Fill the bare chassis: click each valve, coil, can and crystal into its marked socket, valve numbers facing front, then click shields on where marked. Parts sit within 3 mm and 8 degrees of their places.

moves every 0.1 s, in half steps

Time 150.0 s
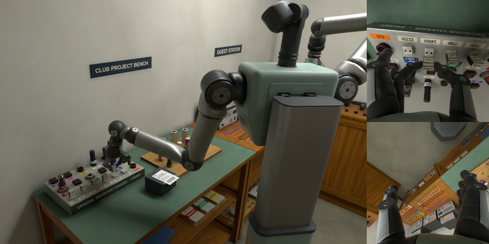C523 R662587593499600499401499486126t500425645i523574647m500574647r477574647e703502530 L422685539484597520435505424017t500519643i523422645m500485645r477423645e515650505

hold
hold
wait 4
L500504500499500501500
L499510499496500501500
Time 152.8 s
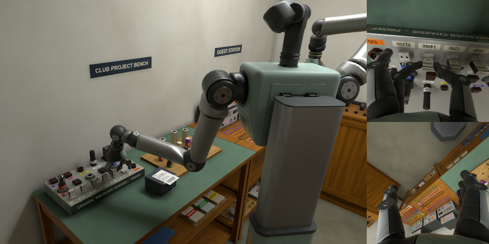C523 R663588593499600499401499486126t500425645i523574647m500574647r477574647e703502530 L422691539483597518435503424016t500518642i523422645m500484644r477423645e516650504

L503500500t500470485m500545470
L501494499500500500500t500472486m500542473
L501492499t500473487m500540475
Lt500474488m500538477
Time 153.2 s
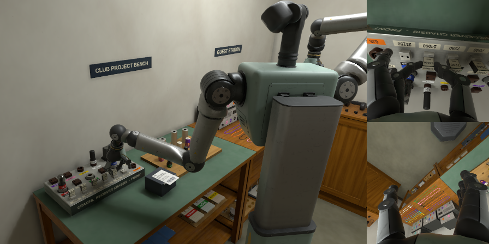C523 R662587593499600499401499486126t500425645i523574647m500574647r477574647e703502530 L422690539484597518436503424017t500519643i523422645m500484645r477423645e516650503

Lt500475489m500536479
Lt500476490m500534481
Lt500482493m500526487
L500498500t500494498m500510497
Lt500500499m500501500
L501486499t500501500m500500499
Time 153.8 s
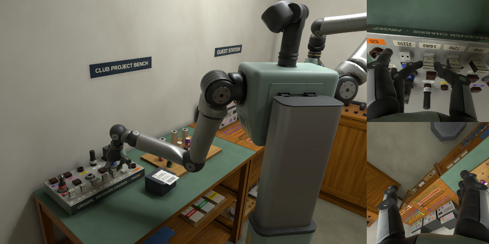C523 R662587593499600499401499486126t500425645i523574647m500574647r477574647e703502530 L422690539483597518436503424020t500520644i523422645m500483646r477423645e516650503

L503472500m500500499
L516462507t500500499m500500499
L532462516t500502499m500497500e504504482
L556470528t500503500i500493497m500494501r500493497
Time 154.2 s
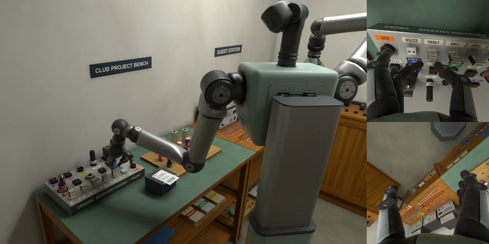C523 R662587593499600499401499486126t500425645i523574647m500574647r477574647e703502530 L425683541483597518435503424021t500522643i523422645m500483645r477423645e516651501

L575478538i500484491m500495501r500484491
L588486546t500504501i500483491m500494501r500483491
L596490551i500485490r500484490
L596494554500500500500t500503501i500489492r500488491
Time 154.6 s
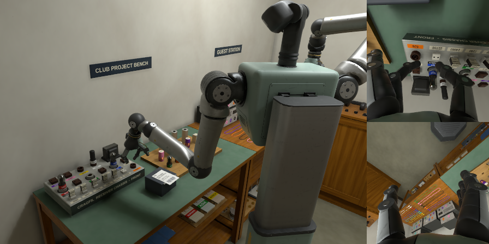C523 R662587593499600499401499486126t500425645i523574647m500574647r477574647e703502530 L444679551483597518436502424032t500525644i523406636m500476646r477405636e523653494

L596496554i500493494
L595496553i500495496m500499501
L595496553r500496496
L595498553i500497497m500499500
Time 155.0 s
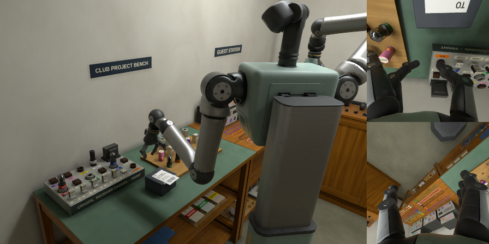C523 R662587593499600499401499486126t500425645i523574647m500574647r477574647e703502530 L465678563482597517436502423035t500527645i523399631m500474647r477401632e523653485

L595500553500502500500t500501500i500498498e469494483
L595500553e462494493
L593502551i500498498e465494507
L595504553
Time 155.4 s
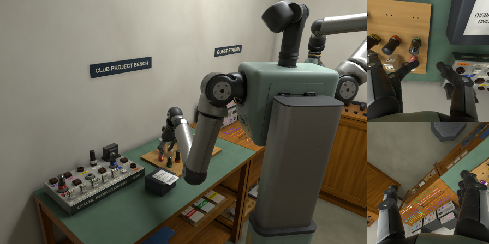C523 R662587593499600499401499486126t500425645i523574647m500574647r477574647e703502530 L486679575482597517435501424036t500527645i523399631m500474646r477401632e515651483

L595506553i500497497
L593508554
L592512553501500501500
L592520553
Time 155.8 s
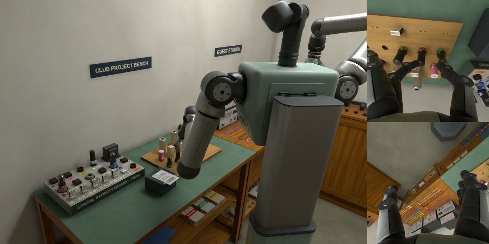C523 R662587593499600499401499486126t500425645i523574647m500574647r477574647e703502530 L507681587481597517435500424036t500528645i523399631m500474646r477401632e509650491

L586528550
L576536543
L559542531
L535542519
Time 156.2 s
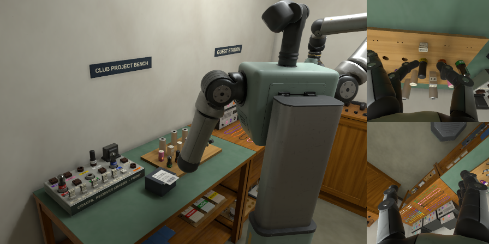C523 R663587593499600499401499486126t500425645i523574647m500574647r477574647e703502530 L523689597480597517435500424036t500528645i523399631m500474646r477401632e511649501

L516538507
L504526501
L500516497
L499508499
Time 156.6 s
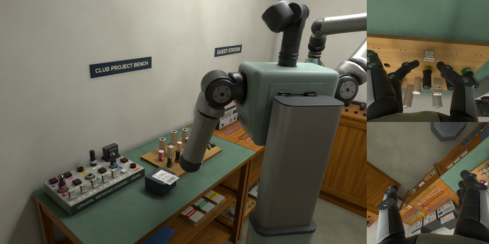C523 R663587593499600499401499486126t500425645i523574647m500574647r477574647e703502530 L525695598481597517435501424036t500528645i523399631m500474646r477401632e513650501

L499502499
hold
hold
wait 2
L497500497
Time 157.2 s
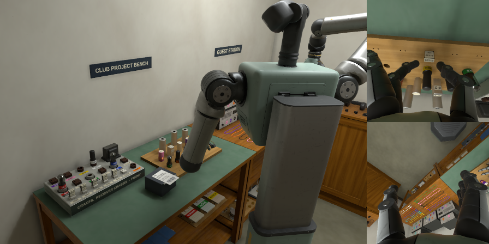C523 R663587593499600499401499486126t500425645i523574647m500574647r477574647e703502530 L525695598481597517435501424036t500528645i523399631m500474646r477401632e513650501

hold
L497498497
hold
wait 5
L499508499
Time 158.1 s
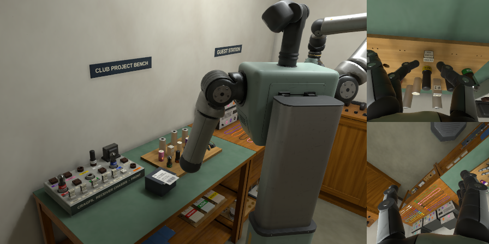C523 R663587593499600499401499486126t500425645i523574647m500574647r477574647e703502530 L525695598481597517435501424036t500528645i523399631m500474646r477401632e513650501

L497516497t500499500i500498498m500501500r500496497
L497522497t500498499m500504499
L499524499t500488497i500501500m500518495r500499499
L499518499t500498500i500498498m500502500r500498498
